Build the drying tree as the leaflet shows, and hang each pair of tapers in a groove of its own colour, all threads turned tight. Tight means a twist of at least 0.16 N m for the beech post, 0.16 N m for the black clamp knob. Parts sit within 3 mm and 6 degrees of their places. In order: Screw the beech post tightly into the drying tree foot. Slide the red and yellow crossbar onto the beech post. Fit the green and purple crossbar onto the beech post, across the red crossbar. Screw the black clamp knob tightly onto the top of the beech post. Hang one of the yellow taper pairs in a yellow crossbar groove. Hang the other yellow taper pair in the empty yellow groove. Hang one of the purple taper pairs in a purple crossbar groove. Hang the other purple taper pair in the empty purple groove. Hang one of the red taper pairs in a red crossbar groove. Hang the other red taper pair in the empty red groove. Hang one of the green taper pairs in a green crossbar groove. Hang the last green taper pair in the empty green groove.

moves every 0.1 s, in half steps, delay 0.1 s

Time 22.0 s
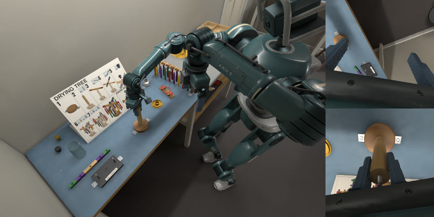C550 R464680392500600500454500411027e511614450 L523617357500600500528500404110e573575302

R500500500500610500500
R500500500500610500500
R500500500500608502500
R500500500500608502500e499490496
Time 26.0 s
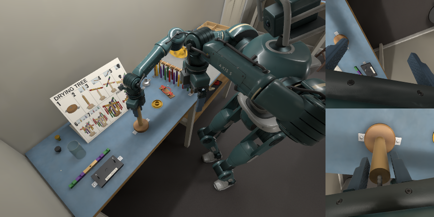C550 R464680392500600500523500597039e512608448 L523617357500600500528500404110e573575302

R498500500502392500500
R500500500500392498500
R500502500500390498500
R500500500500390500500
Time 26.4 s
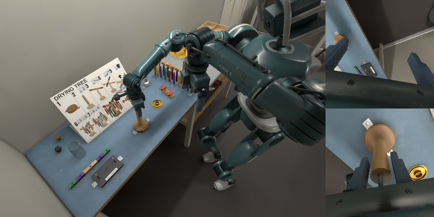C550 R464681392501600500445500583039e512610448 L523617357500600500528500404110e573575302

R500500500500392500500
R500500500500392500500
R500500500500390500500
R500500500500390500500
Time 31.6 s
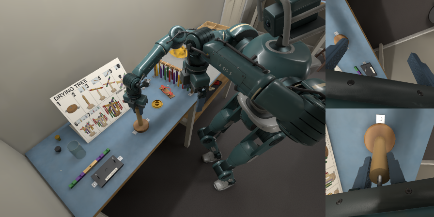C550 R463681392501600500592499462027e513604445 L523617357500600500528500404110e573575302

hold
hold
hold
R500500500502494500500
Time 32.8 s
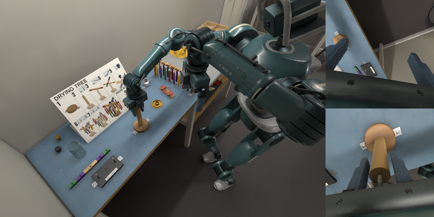C550 R464681392500600500566500575040e512607447 L523617357500600500528500404110e573575302

R500500500500392500500
R500500500502392500500
R500500500502392500500
R500500500500392500500
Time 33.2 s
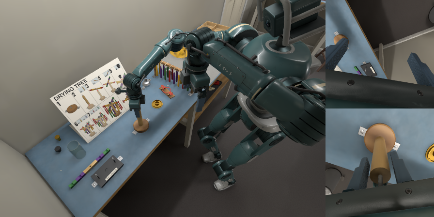C550 R464681392500600500492500600040e512610448 L523617357500600500528500404110e573575302

R500500500500390498500e500504500
R500500502500390498500
R500500500500392500500
R500500500500392500500
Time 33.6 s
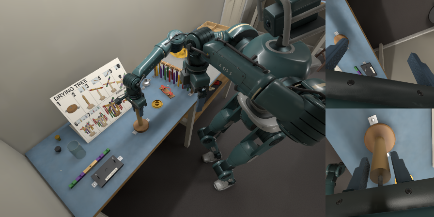C550 R464681392501600500422500562040e512611448 L523617357500600500528500404110e573574302

R500500500500390500500
R500500500500390500500
R500500500500392500500
R500500500500392500500
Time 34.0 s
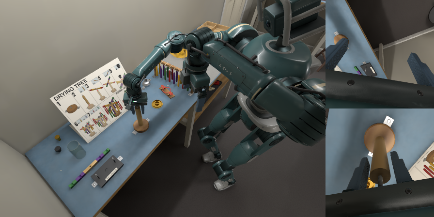C550 R464681392500600500401500486040e511612449 L523617357500600500528500404110e573575302

R498500500500392500500
R500502500502392500500
R500500500502390500500
R500500500500390498500e501496496
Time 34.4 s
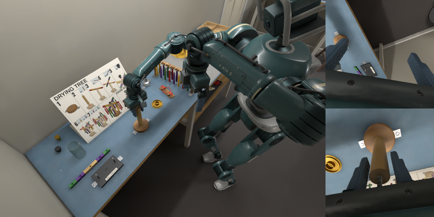C550 R464681392500600500442500419040e511614450 L523617357500600500528500404110e573575302

R500500500500392498500
R500500498500398500500
R500500498500436500500
hold
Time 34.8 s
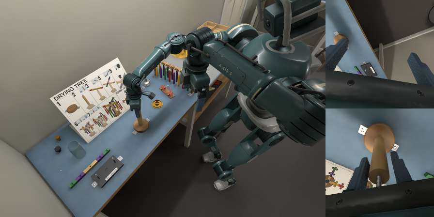C550 R464681392501600500513500401040e511614450 L523617357500600500528500404110e573574302

R500500500
R500500500500500500460
hold
hold
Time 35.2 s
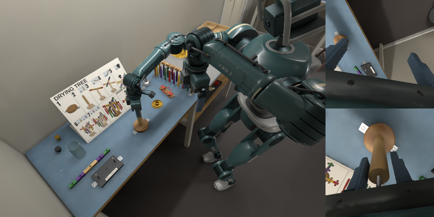C550 R463681392500600500517500401034e511614450 L523617357500600500528500404110e573574302

hold
hold
hold
R500500500500508500500
R500500500500544500500
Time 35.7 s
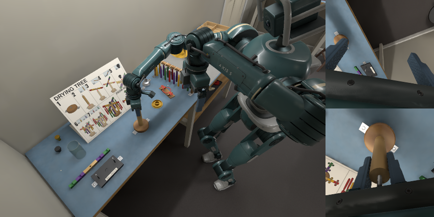C550 R463681392500600500517500401026e511614450 L523617357500600500528500404110e573574302

R500500500500586500500
R500500498500606500500
R500500498500608500500
R500500498500608500500
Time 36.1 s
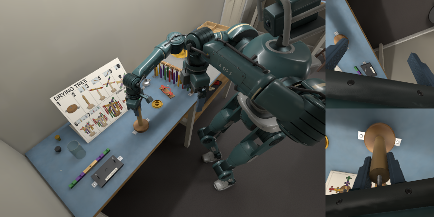C550 R463681392501600500465500406026e511614449 L523617357500600500528500404110e573574302

R500500498500610502500
R500500498500610502500
R500500498500608502500
R500500498500608502500e502490500
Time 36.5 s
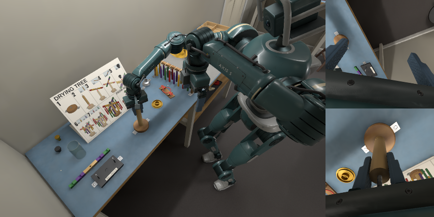C550 R463681392501600500408501461026e511613449 L523617357500600500528500404110e573574302

R500500498500610502500
R500500498500608502500
R500500498500608502500
R498500498500610502500
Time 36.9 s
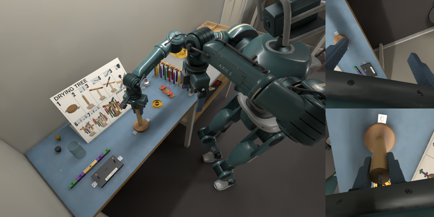C550 R464681392501600500408501539026e512612449 L523617357500600500528500404110e573575302

R498500498500610502500e501488494
R498500498500608502500
R498500500500608502500
R500500500500608502500
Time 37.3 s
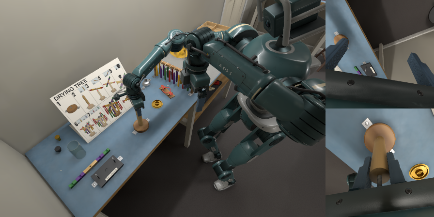C550 R464681392501600500466501594026e512610448 L524617357500600500528500404110e573575302

R498500500500608502500
R498500500502610502500
R498500500502610502500
R500500500500608500500
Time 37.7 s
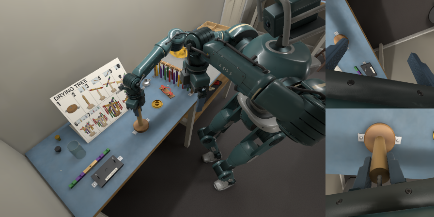C550 R464681392501600500544500590026e512609448 L523617357500600500528500404110e573575302

R500500500500610500500e502486492
R500500500502610500500
R500500500502610500500
R500500500500608500500
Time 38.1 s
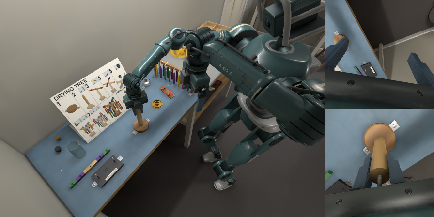C550 R464681392501600500595500530026e512606446 L523617357500600500528500404110e573575302

R500500500500598500500
R500500500502562500500
R500500500500524500500
hold
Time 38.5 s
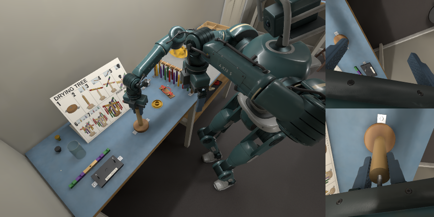C550 R463681392500600500594499465026e513605445 L523617357500600500528500404110e573575302

hold
R500500500502500500513
hold
hold
